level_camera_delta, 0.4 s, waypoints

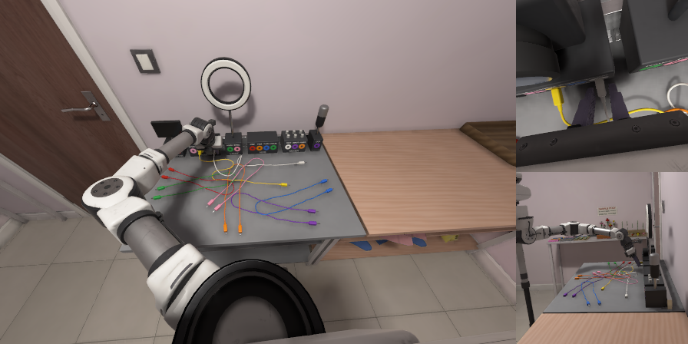R -217 563 647, -3 90 44, 100 0 7, 23. Base. Camera 1413, 0 74 67, 100 0 0

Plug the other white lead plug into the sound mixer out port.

R564465469501527500503
